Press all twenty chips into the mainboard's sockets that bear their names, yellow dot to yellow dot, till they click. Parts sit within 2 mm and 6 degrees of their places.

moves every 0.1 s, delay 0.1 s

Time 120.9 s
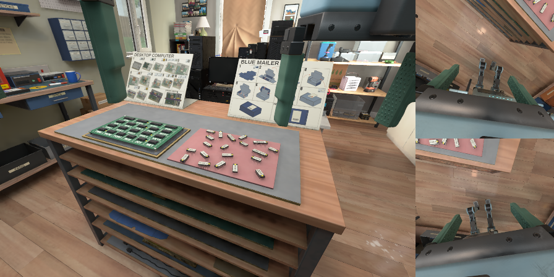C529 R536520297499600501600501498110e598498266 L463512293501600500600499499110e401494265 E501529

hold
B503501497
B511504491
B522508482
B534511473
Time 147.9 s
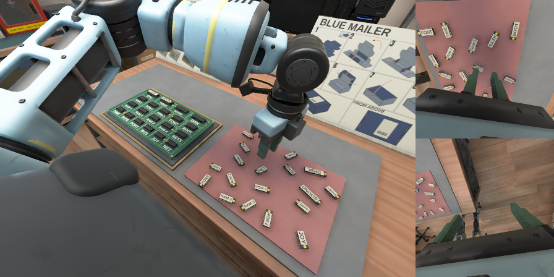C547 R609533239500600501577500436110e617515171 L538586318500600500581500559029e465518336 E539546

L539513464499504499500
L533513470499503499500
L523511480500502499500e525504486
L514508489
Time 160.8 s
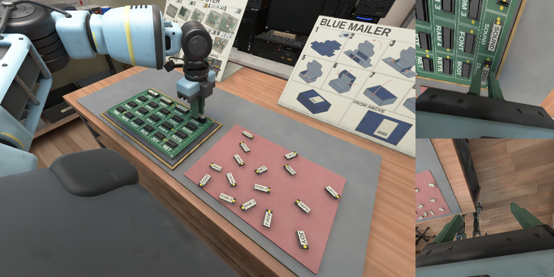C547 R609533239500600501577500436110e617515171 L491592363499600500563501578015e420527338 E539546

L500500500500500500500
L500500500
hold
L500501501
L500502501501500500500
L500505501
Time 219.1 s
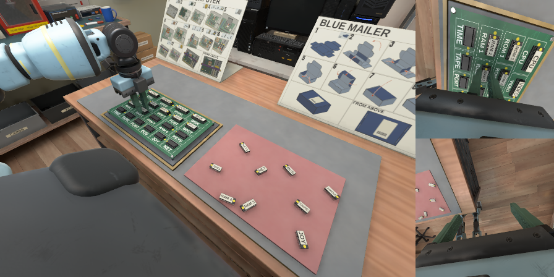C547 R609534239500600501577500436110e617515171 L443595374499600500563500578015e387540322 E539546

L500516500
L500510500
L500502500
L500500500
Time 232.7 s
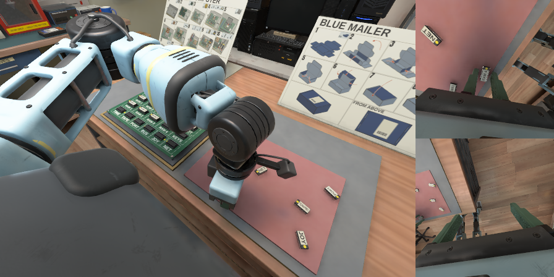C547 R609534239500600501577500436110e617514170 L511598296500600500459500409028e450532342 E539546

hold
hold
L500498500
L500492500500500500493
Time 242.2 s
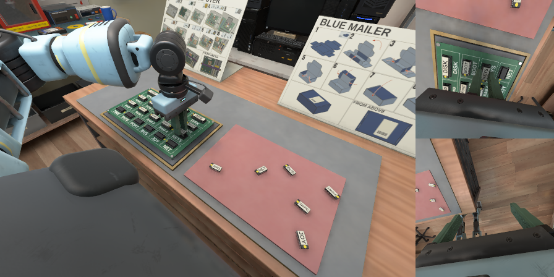C547 R609533239500600501577500436110e617514171 L480592345500600500437500422015e404537333 E539546

L500505500
L500507500
L500509500
L500511500e498500500
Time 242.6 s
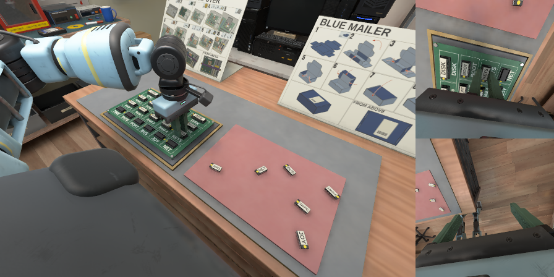C547 R609533239500600501577500436110e617514171 L480594345500600500437500422015e404537333 E539546

L500513500e499500500
L500514500
L500509500499500500500
L500503500
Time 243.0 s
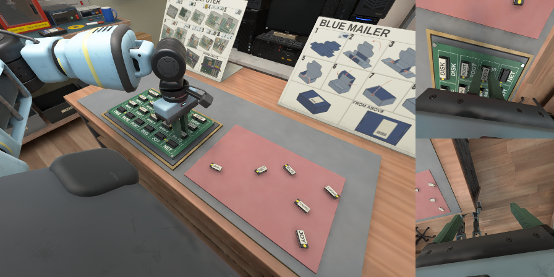C547 R609534239500600501577500436110e617515171 L480595346500600501437500422016e404537334 E539546

L500501500
L500500500500500500513
hold
hold
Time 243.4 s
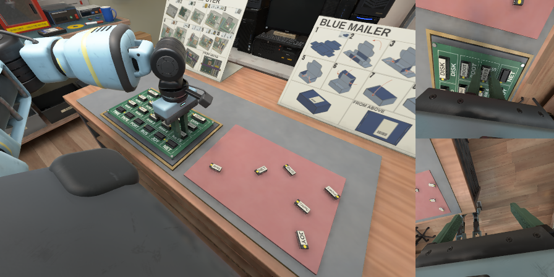C547 R609534239500600501577500436110e617514171 L480595345500600500437500422026e403537333 E539546

hold
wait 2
L500493500
L501486500
L504484496
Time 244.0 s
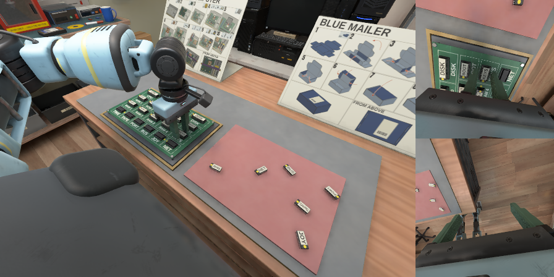C547 R609534239500600501577500436110e617514170 L480594345500600500437500422028e403537333 E539546

L508485490500499500500
L517488481500497500500
L525493472500495500500
L533501463500493501500e534491513
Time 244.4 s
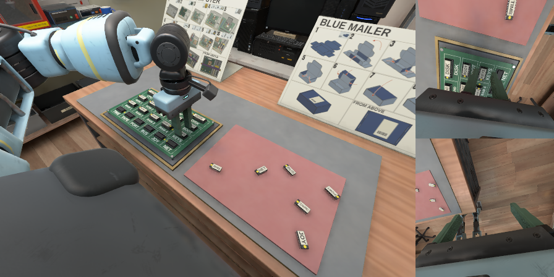C547 R609534239500600501577500436110e617514171 L484587341500600500439500421028e407535335 E539546

L538508459499492501500e542491514
L536512461499493500500e542495512
L529514467500495500500e539498508
L520511478500496499500
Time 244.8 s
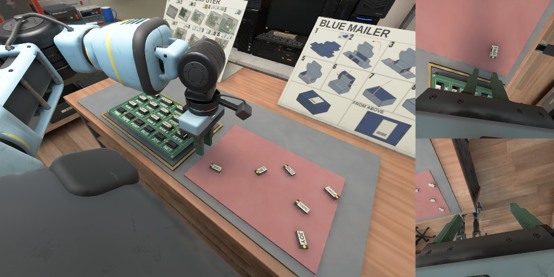C547 R610534239500600501577500436110e617515171 L499590324499600500447500415028e424532340 E539546

L512508487
L506503494
L502502498500500500500
hold
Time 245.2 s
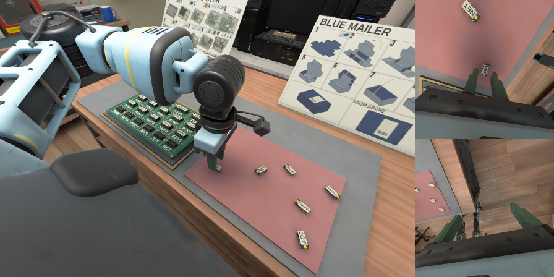C547 R609533239500600501577500436110e617514171 L505593317500600500450500413028e432531341 E539546

hold
L499505500
L499509500
L500511500
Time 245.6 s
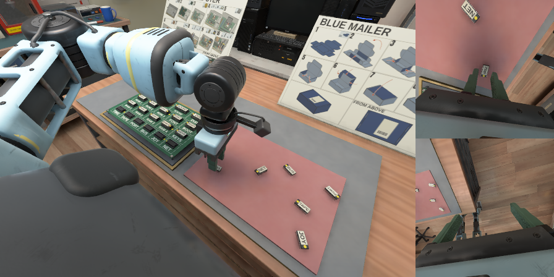C547 R609533239500600501577500436110e617514171 L505594317500600500450500413028e432532341 E539546

L500510501
L500507500
L500503500500500500481
hold
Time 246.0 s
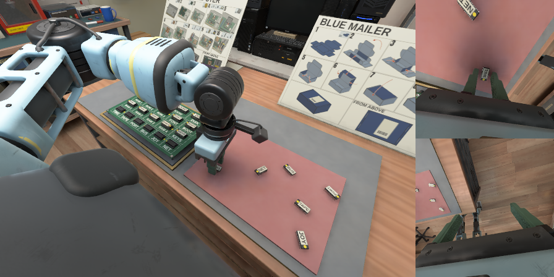C547 R609533239500600501577500436110e617514171 L505598317500600500451500413028e432534342 E539546

hold
hold
L500499500
L500492500500500500493
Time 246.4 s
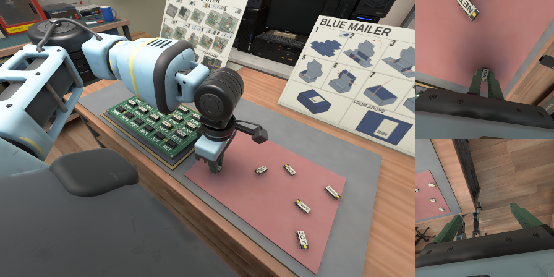C547 R609533239500600501577500436110e617514171 L505598317500600500450500413015e432534342 E539546

L499485501500499500500
L495480503500496500500
L491479506500490500500
L482483512500481501500e479491495
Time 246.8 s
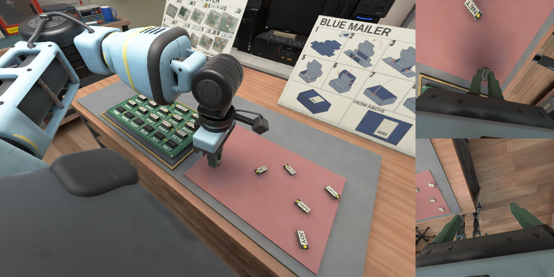C547 R609533239500600501577500436110e617514171 L504591318500600500454500411015e431532341 E539546

L474488519500473501500
L466492525500464500500
L460496528500458500500
L458499530500456500500
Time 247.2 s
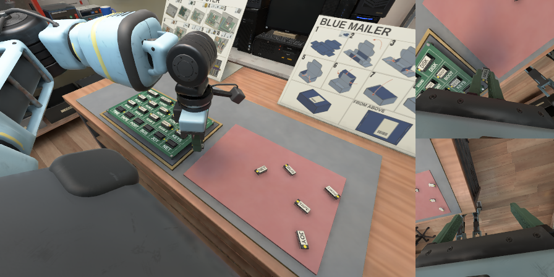C547 R609533239500600501577500436110e617514171 L491586327500600500498500400015e417530338 E539546

L458500530500456500500e458508481
L458500531500455500500e461509480
L458500531500455500500e466510479
L458501530500455501500e469510480
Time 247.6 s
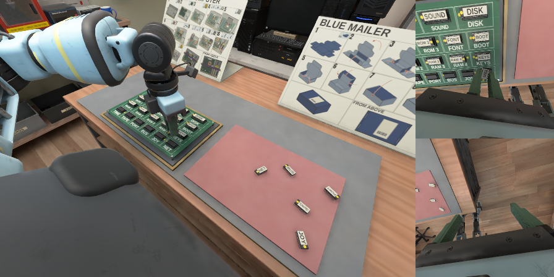C547 R609534239500600501577500436110e617514171 L473587340500600500561500421015e399535330 E539546

L458500530500456501500
L458500531501455501500
L458500531501455500500
L459500531501456500500
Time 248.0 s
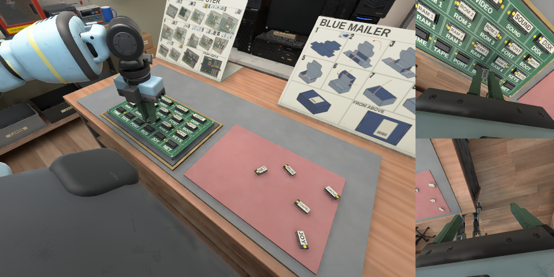C547 R609534239500600501577500436110e617514170 L454587354499600500597501477015e386540322 E539546

L458501531500456500500
L458503531500455500500
L459507530500456501500
L464509527500461501500
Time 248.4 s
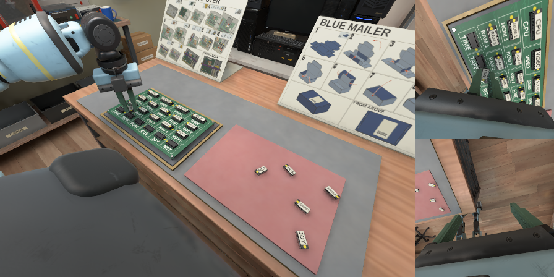C547 R609534239500600501577500436110e617514170 L436588367500600499591501542015e380542316 E539546

L470510522501468500500
L479508515501478500500
L488505509501487500500
L495502505500494500500
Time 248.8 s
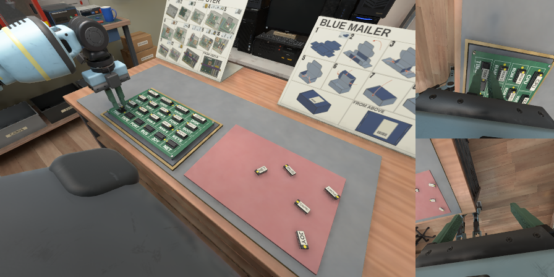C547 R609534239500600501577500436110e617514170 L424591375499600500565501576015e378543314 E539546

hold
hold
hold
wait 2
L501500499
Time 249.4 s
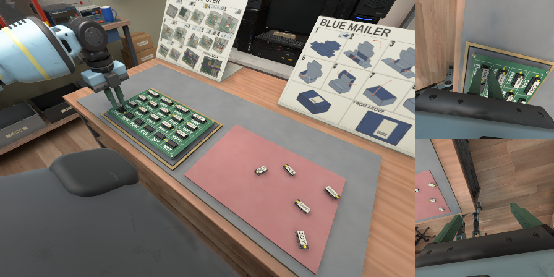C547 R609534239500600501577500436110e617514171 L423592376499600500563501578015e379543314 E539546

hold
hold
hold
L500502500500500501500
L500503500
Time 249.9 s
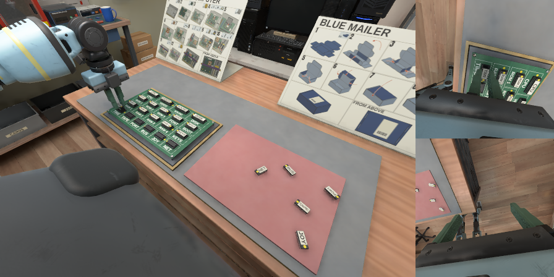C547 R609534239500600501577500436110e617514171 L423592376499600500563501578015e378543314 E539546

L500505500
L500507500
L500510500
L500511500
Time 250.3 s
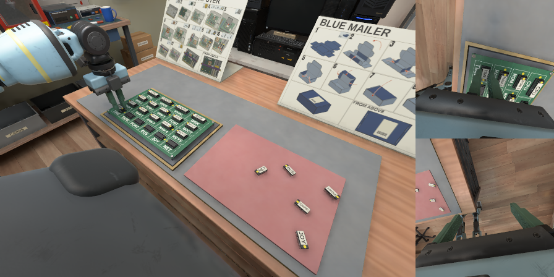C547 R609534239500600501577500436110e617514171 L423594376498600500563501578015e379543314 E539546

L500514500
L500515500
L500509500
L500503500
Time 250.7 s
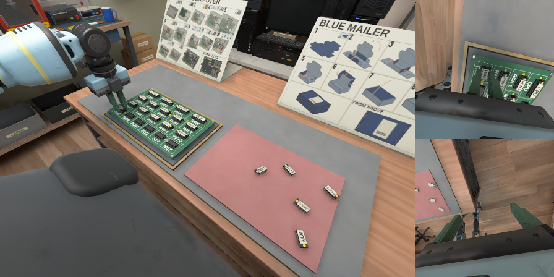C547 R609534239500600501577501436110e617515171 L423595376498600501563501578016e378543314 E539546

L500501500
L500500500500500500513
hold
hold
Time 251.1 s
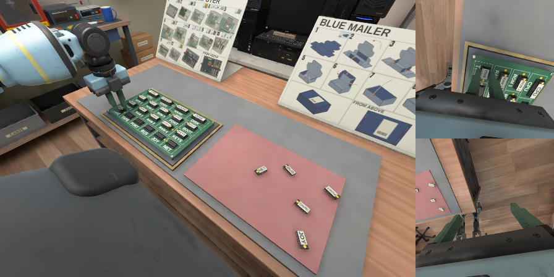C547 R609534239500600501577500436110e617514171 L423595375498600500563501578026e378543314 E539546

hold
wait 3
L500493500
L501486500
L505484497500504500500
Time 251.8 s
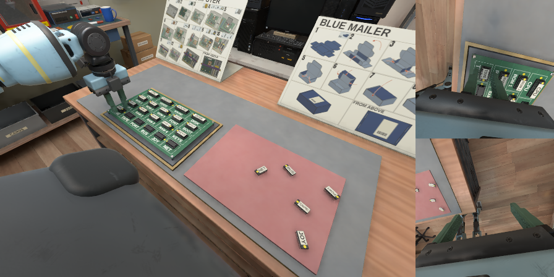C547 R609534239500600501577500436110e617514170 L423594375498600500563501578028e378543314 E539546

L511485493500508500500
L521488486500515500500
L530491480500523500500
L540495473499531500500
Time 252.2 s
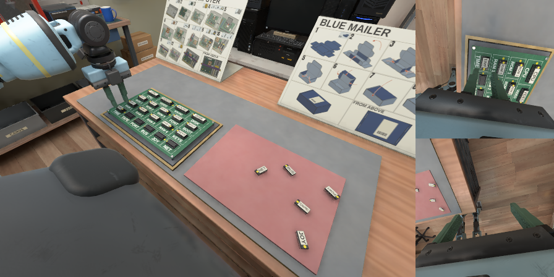C547 R609534239500600501577500436110e617514171 L428587372498600500572501569028e379542315 E539546

L547498468499535500500
L550500467500537500500
L550500467500538500500
L550500467499538500500
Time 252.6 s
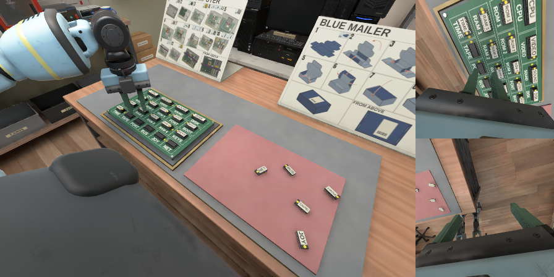C547 R609534239500600501577500436110e617514171 L448586360498600501597501526028e384541319 E539546

Re500500500 L550500467499537500500e527491522
L550501467499537500500
L549499468499537499500
L550501467499538500500
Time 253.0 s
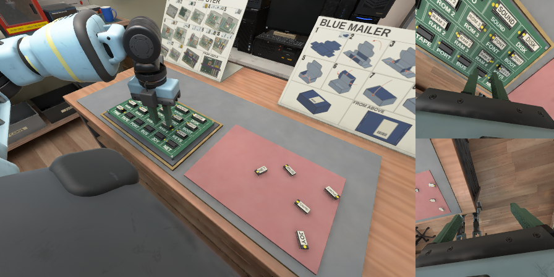C547 R609534239500600501577500436110e617514171 L470586346499600501595502470028e396538329 E539546

L550500467500538500500e546492523
L550500467500537500500e550491520
L549500468499537499500e552492517
L549500468499537499500e555494513
